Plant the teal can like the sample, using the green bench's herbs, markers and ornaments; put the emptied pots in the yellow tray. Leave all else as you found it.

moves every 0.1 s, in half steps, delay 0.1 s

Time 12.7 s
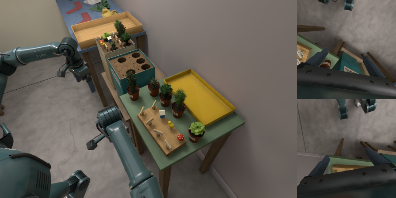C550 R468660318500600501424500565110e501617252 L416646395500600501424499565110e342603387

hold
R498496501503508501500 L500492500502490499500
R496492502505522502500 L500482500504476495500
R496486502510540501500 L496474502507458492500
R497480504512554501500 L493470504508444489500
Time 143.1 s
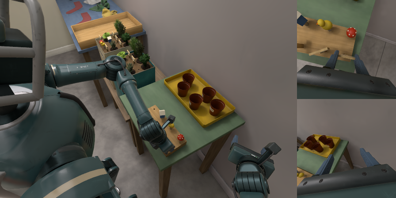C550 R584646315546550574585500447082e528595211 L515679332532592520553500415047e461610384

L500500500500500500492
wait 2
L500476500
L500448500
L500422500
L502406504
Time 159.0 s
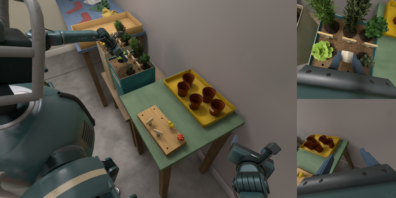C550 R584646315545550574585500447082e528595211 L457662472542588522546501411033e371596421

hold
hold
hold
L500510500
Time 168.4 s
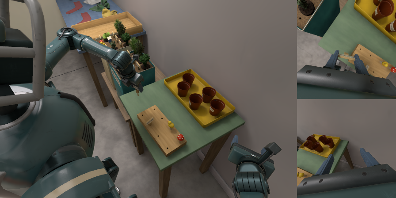C550 R584646315545550574585500447082e528595211 L478654400519596522577500437047e402597424

L454494591501512502500e414488496
L452494592500514500500e420488491
L451496590500514500500e425490488
L453496589502512499500e441492487
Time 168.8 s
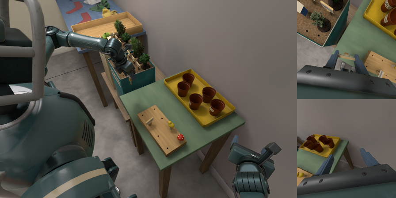C550 R584646315545550574585500447082e528594211 L468653420520596520571500429047e382595423

L453494589502512499500
L453494589501512502500
L451496590501512502500
L451494590500514500500
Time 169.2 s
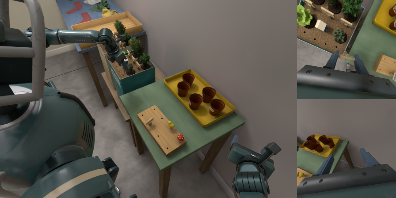C550 R584646315545550574585500447082e528595211 L457652440522596518564500423047e370594421

L451494590500514500500
L452496587500512500500
L453496589503512501500
L451494590503512501500
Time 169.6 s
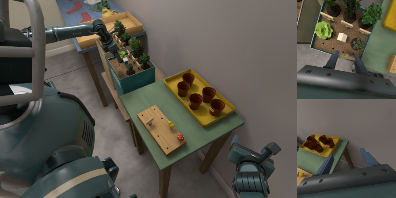C550 R584646315545550574585500447082e528595211 L447651461524596515556499417047e366594419

L453498585500512500500
L463516570500510500500
L475534550501508502500
L486544525
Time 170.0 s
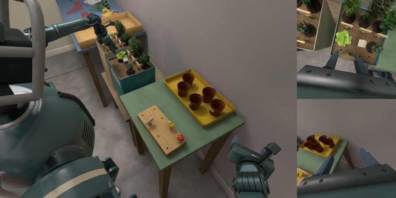C550 R584646315546550574585500447082e528595211 L438651479526596513549499413047e369595420

L495542507
L498526501
hold
hold
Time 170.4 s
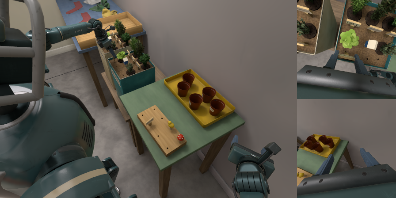C550 R584646315546550574585500447082e528595211 L436660483525596513547500412047e371597421

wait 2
L500502500
L502504499500502500500
L502508499
L500510500
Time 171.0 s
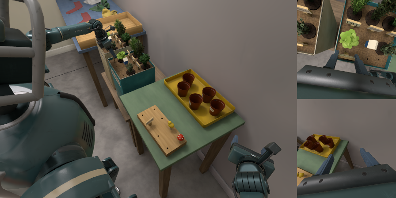C550 R584646315545550574585500447082e528595211 L436660483525596513547500411047e371597421

L500510500e504494503
L500510500
L500510500
L500512500
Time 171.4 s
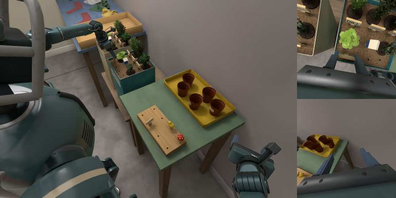C550 R584646315545550574585500447082e528594211 L436662483525596513546500411047e372596421

L500514500
L500514500
L499514498
L499512498
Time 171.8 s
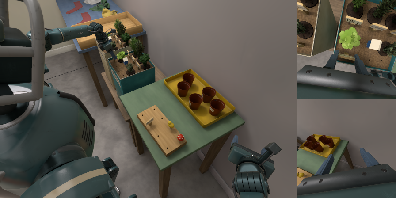C550 R584646315545550574585500447082e528594211 L436664483525596513546500411047e372597421

hold
L500504500
hold
hold
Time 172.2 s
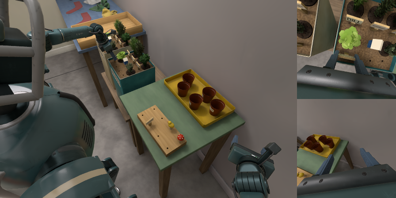C550 R584646315545550574585500447082e528594211 L436666483525596513546500411047e372597421

L500508500
L500518500
L500524500
L499524498
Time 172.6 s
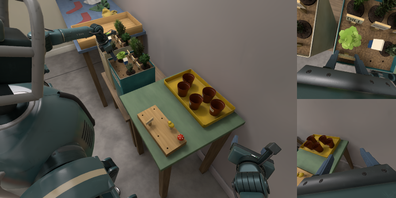C550 R584646315545550574585500447082e528594211 L436667483525596513546500411047e373598421

L499518498
hold
hold
L500508500498500501512
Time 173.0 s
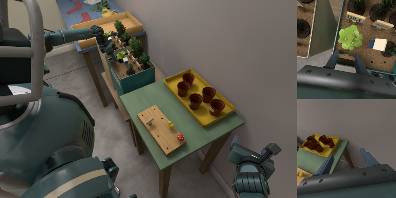C550 R584646314546550574585500447082e528594211 L436669483526596514546500411047e373599421

L500502500
hold
L500494500
hold
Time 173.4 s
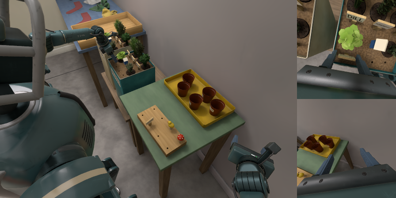C550 R584646315545550574585500447082e528594211 L436669483525596513546500411059e373599421

hold
hold
hold
L500474500
L500446500
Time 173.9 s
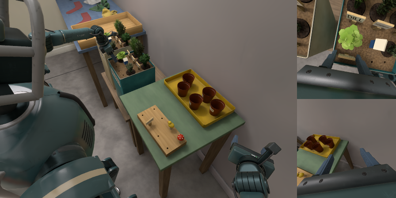C550 R584646315545550574585500447082e528594211 L436669483525596513546500411059e373599421

L501422497
L506412490500502500500
L527428465500506500500
L545458437498510501500
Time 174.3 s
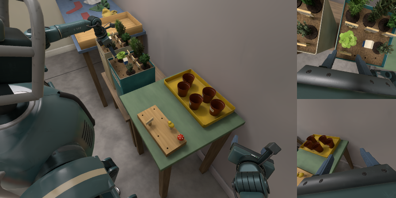C550 R584646315546550574585500447082e528594211 L436653482526596513546500411059e370595420

L556488422499512503500
L559508416499512503500
L562516412498512501500
L562516412498512501500
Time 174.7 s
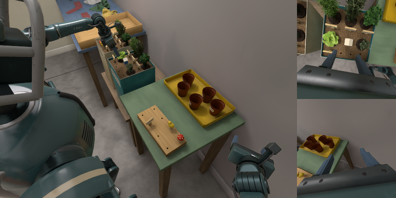C550 R584646315546550574585500447082e528594211 L448648465525596511538500408059e369594420

L562514412499512503500e523500508
L562514412499512503500e531496511
L562514412500514500500
L560514413498514501500
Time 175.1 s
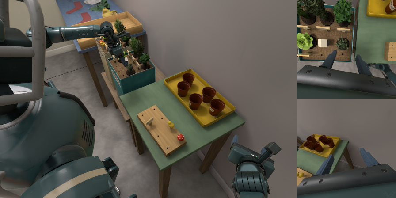C550 R584646315545550574585500447082e528595211 L461652445524597508530501404059e374594422

L560516413499512503500
L562516412499512503500
L562514412498512501500
L562514412498514501500e571504505
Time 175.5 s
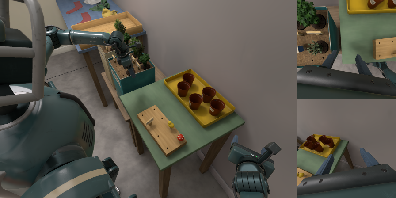C550 R584646315546550574585500447082e528595211 L474655425523597506520501402059e386596424

L562514412498514501500e578504501
L561514415501512502500e576508498
L561516410501512502500e580510493
L561514410498512501500e584510487
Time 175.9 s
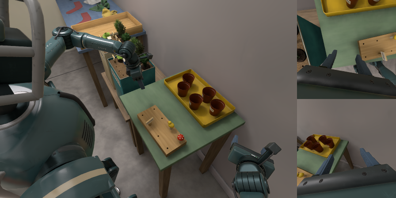C550 R584646315546550574585500447082e528594211 L487658406523597503510501401059e402597424

L560514413498512501500e585508481
L560514413498514501500e584512475
L562514412498514501500e585516468
L560514413501512502500e586512461
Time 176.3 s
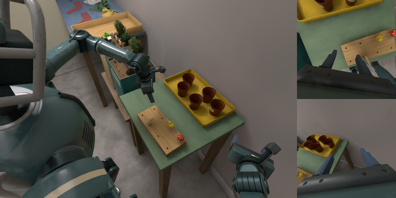C550 R584646315546550574585500447082e528595210 L500662386521598500500500400059e421599419

L558514414501512502500e584510454
L559514411498512501500
L560514413498512501500
L560514413500512500500
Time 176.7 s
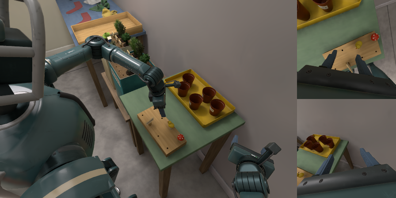C550 R584646315546550574585500447082e528594211 L513665366520598499491500400059e440602409

L560514413500512500500
L556514418499512503500
L545510432498510501500
L533506452500508500500
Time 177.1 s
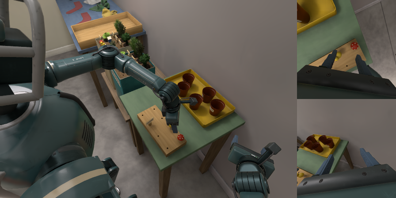C550 R584646315546550574585500447082e528594211 L526668347518598497482500402059e456605393

L517504477
hold
L500500500
hold
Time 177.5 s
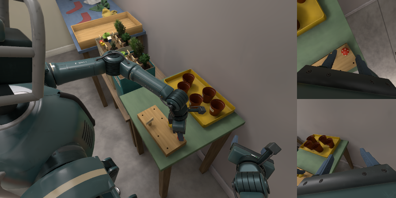C550 R584646315545550574585500447082e528594211 L530669340517598496478500402059e460606386

hold
L499516503499500498484
L498532505
L498542505
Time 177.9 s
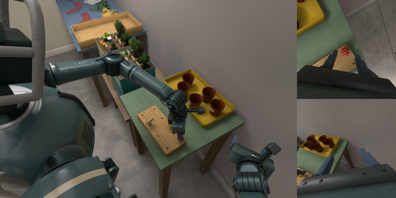C550 R584646315545550574585500447082e528594211 L530671340518598496478500402051e460607387

L501542502
L500540500
L500534500
L499520498
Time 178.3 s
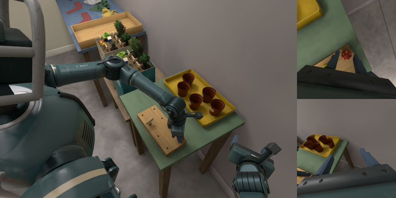C550 R584646315545550574585500447082e528594211 L530680341518598496478500402043e459611386

L499506498
hold
hold
L501500502500500500482
hold
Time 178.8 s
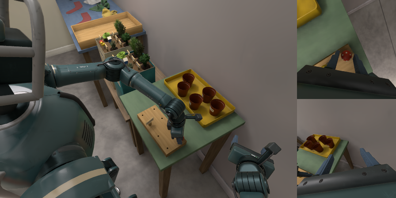C550 R584646315545550574585500447082e528594211 L530682341518598496478500402043e459613385

hold
hold
hold
L500498500500500500492
hold
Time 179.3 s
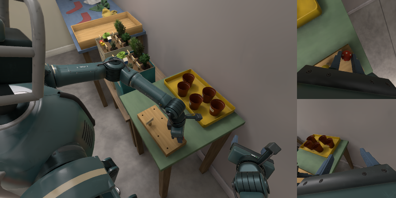C550 R584646315545550574585500447082e528594211 L530682341518598496478500402030e459613385

L500500500
hold
L500496500
L500474500
L500448500
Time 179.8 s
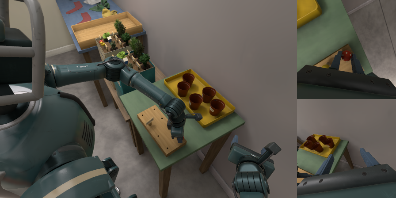C550 R584646315545550574585500447082e528594211 L530681341518598496478500402030e459612385

L500422500
L499402503
L491398514501496502500
L479414529501492502500
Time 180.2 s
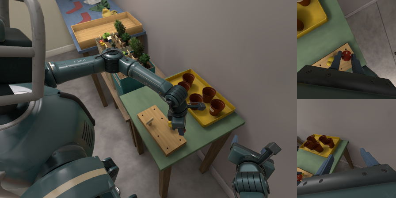C550 R584646315545550574585500447082e528594211 L530662341518598496478500402030e459604388

L461444555500486500500
L444478578500480500500
L438494588500478500500
L437496589500478500500
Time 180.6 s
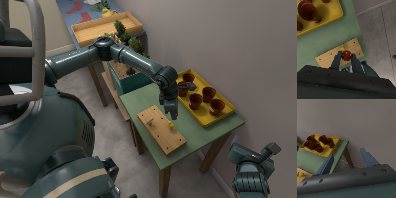C550 R584646315545550574585500447082e528594211 L520652355519598498491500400030e451597400

L435496590501478502500
L437496589499478503500
L435496590498476501500
L436496587500476500500
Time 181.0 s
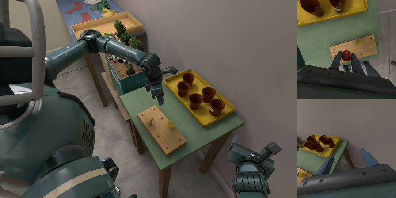C550 R584646315545550574585500447082e528594211 L506651375519598501508500400030e434596414

L437494589501478502500e416488534
L437494589501478502500
L435494590501478502500
L434496588501476502500
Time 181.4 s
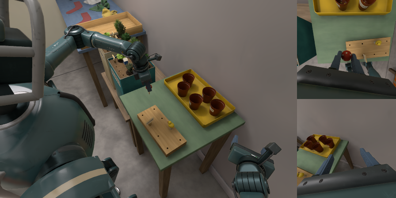C550 R584646315545550574585500447082e528594211 L492650395518598504525500403030e415595422

L434496588500476500500
L435494590500478500500
L435494590500478500500
L437496589501478502500
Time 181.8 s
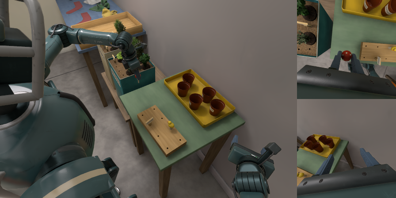C550 R584646315545550574585500447082e528594211 L478649415517598507542499409030e396594424

L435496590501476502500
L434494588500476500500e439492492
L434494588502478499500e445488491
L436494587503478501500
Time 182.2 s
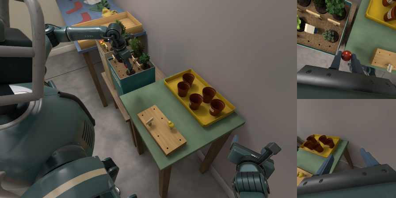C550 R584646315545550574585500447082e528594211 L464648435515598510558499418030e382594423

L437494586501478502500
L435494590500476500500
L433494591500476500500
L436498584501478502500
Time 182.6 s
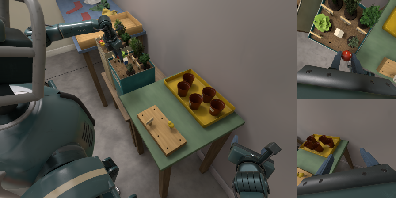C550 R584646315545550574585500447082e528595211 L450646455513598513571499430030e373593421

L448514571501482502500
L459530554502486499500
L476546531502492499500
L494554510
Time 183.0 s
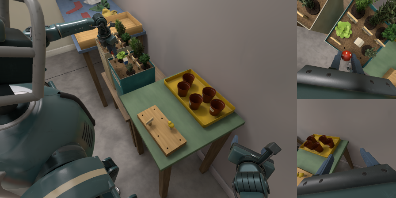C550 R584646315545550574585500447082e528595211 L439651470512598514580500439030e370594420

L502554499
L501546497
L500526500
hold
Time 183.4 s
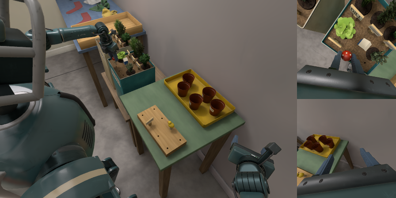C550 R584646315545550574585500447082e528595211 L439662470511598515580500440030e371596421

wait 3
L500500500
L500502500500498500500
L500506500
L500510500
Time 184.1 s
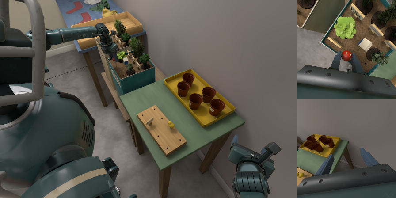C550 R584646315545550574585500447082e528595211 L440662470511598515580500440030e371597421

L500512500
L500512500
L500512500
L500510500
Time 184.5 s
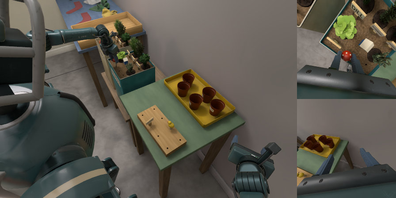C550 R584646315545550574585500447082e528595211 L440664470511598515580500440030e371597421

L500516500
L500518500
L500520500
L500520500
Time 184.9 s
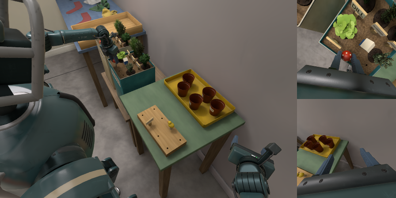C550 R584646314546550574585500447082e528595211 L440665470512598515580500440030e372598421

hold
hold
L499526503
L499534503
L500540500
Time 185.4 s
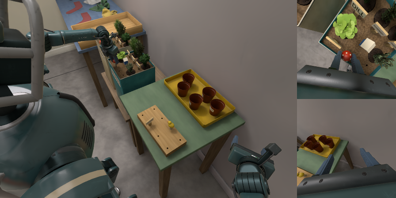C550 R584646314546550574585500447082e528595211 L440666470512598515580500440030e372598421

L500542500
L500542500
L498542501e508502502
hold
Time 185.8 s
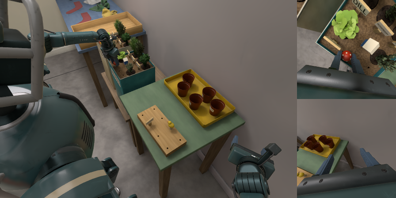C550 R584646314545550574585500447082e528595211 L440670470512598515580500440030e372599421

hold
hold
L500514500498500501512
L500504500
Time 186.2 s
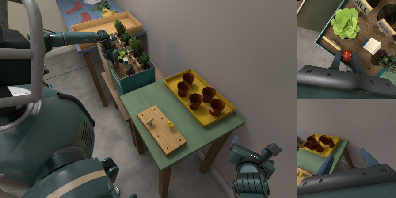C550 R584646314546550574585500447082e528595211 L440671470512598516580500440030e373598421

L502494504
L500490500500500500500
hold
hold
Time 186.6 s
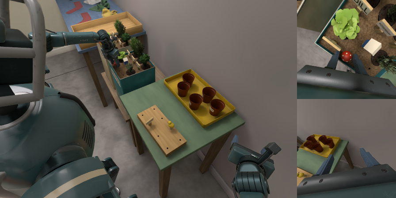C550 R584646315546550574585500447082e528595211 L439671470511598515580500440042e373598421

hold
hold
L501476497
L506454490500504500500
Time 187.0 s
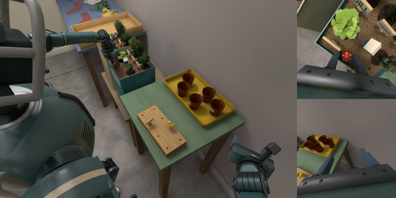C550 R584646315546550574585500447082e528595211 L439671470511598515580500440042e373598421

L519454464500518500500
L536464437499530498500
L545484419499538498500
L550498412501544497500
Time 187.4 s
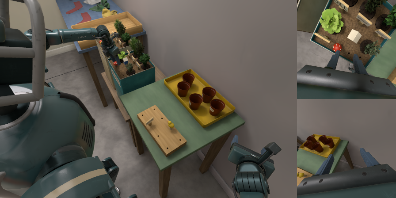C550 R584646315546550574585500447082e528595211 L445661460515598513569499428042e370596420

L553506408501544497500
L553506408498544496500
L553506408498546496500
L551506409499544498500e523498508
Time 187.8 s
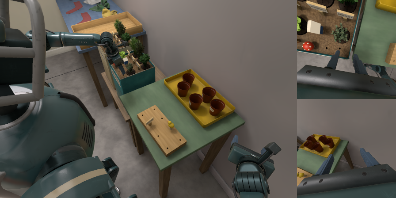C550 R584646315545550574585500447082e528595211 L456662439520598507541498409042e371597421

L550506407501544497500
L552504406500544496500
L550506407498544496500
L551506404499546498500
